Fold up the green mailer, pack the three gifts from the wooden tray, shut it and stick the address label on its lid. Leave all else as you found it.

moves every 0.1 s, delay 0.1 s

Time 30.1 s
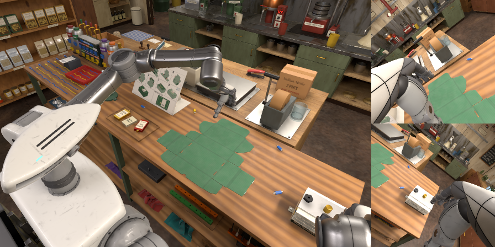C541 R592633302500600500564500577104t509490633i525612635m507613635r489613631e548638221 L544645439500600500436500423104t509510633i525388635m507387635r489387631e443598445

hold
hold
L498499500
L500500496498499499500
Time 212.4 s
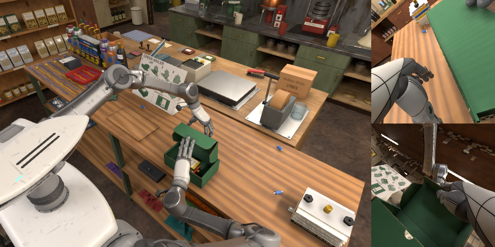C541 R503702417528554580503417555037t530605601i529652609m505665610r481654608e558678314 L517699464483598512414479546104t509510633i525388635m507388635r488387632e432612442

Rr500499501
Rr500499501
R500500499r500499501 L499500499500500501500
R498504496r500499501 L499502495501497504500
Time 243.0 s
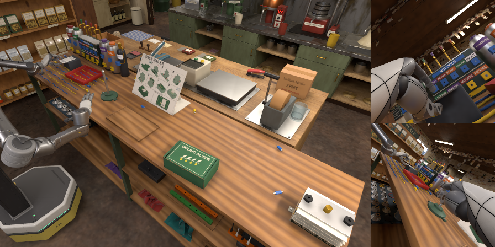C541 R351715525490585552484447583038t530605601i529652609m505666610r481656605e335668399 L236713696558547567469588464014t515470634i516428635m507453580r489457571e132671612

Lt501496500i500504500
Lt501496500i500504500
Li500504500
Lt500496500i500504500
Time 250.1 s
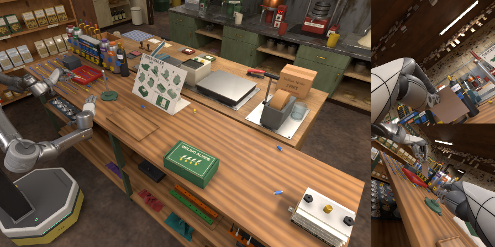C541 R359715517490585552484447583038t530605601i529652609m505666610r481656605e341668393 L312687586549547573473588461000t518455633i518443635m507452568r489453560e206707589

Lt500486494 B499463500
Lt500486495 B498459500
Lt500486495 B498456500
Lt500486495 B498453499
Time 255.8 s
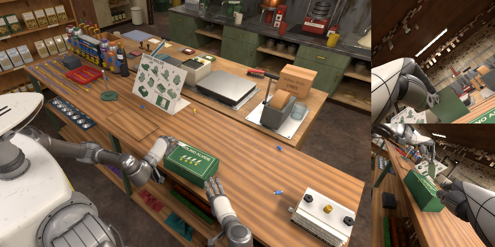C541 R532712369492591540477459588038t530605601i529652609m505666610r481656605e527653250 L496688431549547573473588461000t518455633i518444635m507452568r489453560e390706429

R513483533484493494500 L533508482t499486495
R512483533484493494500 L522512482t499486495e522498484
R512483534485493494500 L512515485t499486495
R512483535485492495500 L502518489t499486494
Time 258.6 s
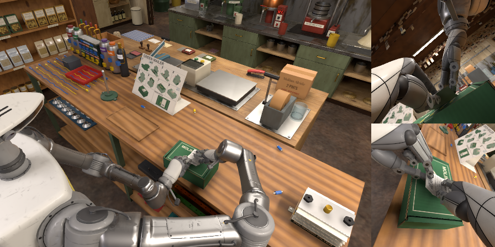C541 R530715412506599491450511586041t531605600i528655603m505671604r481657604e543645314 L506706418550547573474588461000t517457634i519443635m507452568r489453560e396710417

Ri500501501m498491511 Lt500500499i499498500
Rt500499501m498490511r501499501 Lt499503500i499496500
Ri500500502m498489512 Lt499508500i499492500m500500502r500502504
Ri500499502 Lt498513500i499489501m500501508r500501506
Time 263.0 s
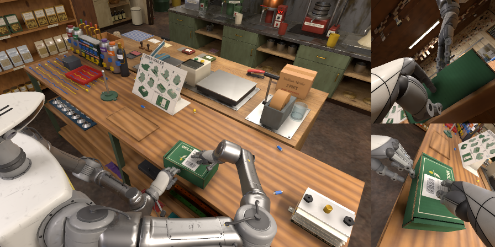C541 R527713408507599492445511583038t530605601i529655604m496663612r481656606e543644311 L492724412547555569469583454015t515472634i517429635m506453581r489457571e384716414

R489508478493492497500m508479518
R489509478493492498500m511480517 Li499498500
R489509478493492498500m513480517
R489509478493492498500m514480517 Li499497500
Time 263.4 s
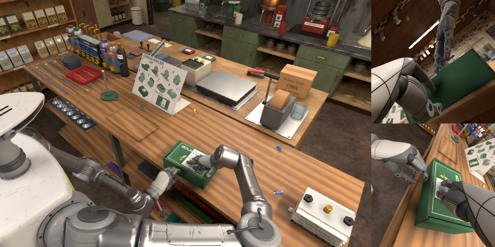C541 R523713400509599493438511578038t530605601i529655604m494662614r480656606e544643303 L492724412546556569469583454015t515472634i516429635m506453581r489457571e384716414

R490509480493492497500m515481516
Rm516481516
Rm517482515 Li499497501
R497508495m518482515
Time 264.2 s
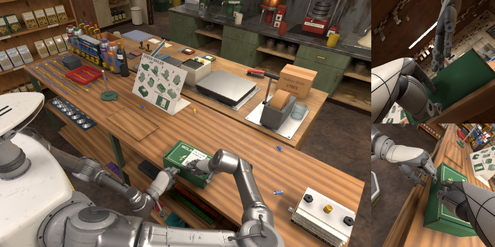C541 R521713396508599493435511575038t530605601i529655604m502663613r481656606e544643300 L491724412546556569469583454015t515472634i516428635m506453581r489457571e384716414

R498494497m518485512
R500482497494498497500m513486511 L497496500i500496501
R505471494496501497500 L490489497502500498500
R511465488499505499500m501496502 L483480498503500497500e494498508
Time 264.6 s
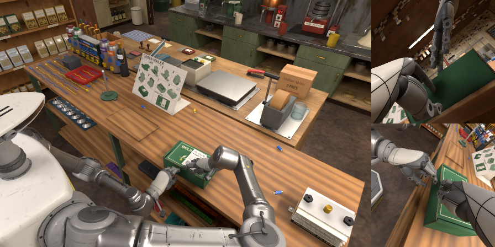C541 R522707394510599489435515575031t530605601i530655604m519649624r481656606e544638300 L490722412547555569469584455017t515472634i516425636m506452581r489457571e383717415

R519468475503511502500m491510492 L479468505503500498500i499500500e491495517
R526474464505515503500m488513490 L478461515503500498500i500502500e488492523
R530477459506517504500m490513489 L477460523e485489527
R528479461506516504500m494508492 L476463529502499499500e483487529
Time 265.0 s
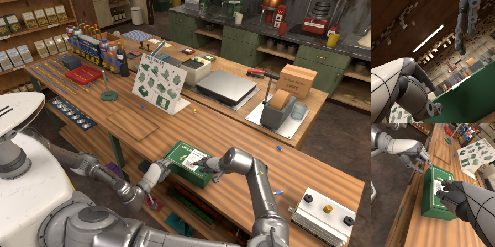C541 R531696384505600493448508585037t530605601i529655604m509660616r481656606e543632286 L483709415549551571471586458016t515472634i516426636m506453581r489457571e379715421

R523483469505513503500 L476468534e480486530
R516488479504510502500 L477473534e479485529
R507494490 L480479529
R501498496 L486485521
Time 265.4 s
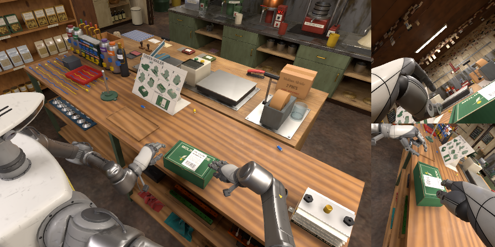C541 R540690372500600500464500593039t530605601i529655604m505666610r481656606e538625267 L472695430548550572472587458016t515472634i517426636m506453581r489457571e368708436

L493493510
hold
hold
hold
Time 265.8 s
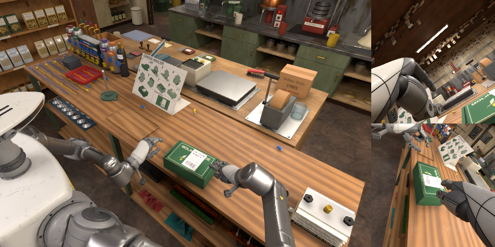C541 R540690372500600500464500593039t530605601i529655604m505666610r481656606e538625267 L471694433548550572472587459016t515472634i517426636m506453581r489457571e367706437

hold
hold
L499500501
R498499500
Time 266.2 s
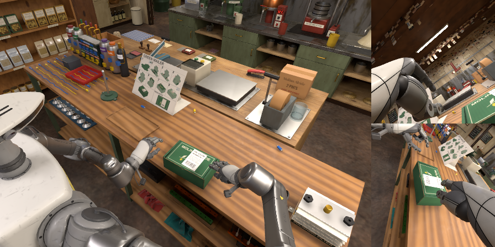C541 R540690372500600500464500593039t530605601i529655604m505666610r481656606e538625267 L471694433548550572472587459016t515472634i517426636m506453581r489457571e367706437

hold
hold
hold
hold
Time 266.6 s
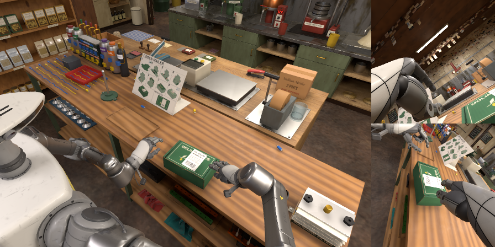C541 R540690372500600500464500593039t530605601i529655604m505666610r481656606e538625267 L471694433548550572472587459016t515472634i517426636m506453581r489457571e367706437

hold
hold
hold
hold
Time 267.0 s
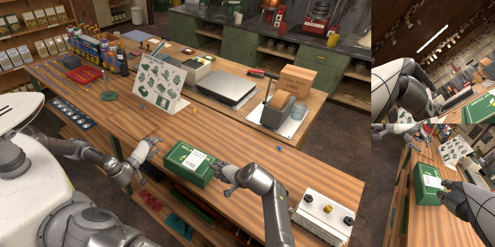C541 R540690372500600500464500593039t530605601i529655604m505666610r481656606e538625267 L471694433548550572472587459016t515472634i517426636m506453581r489457571e367706437

done
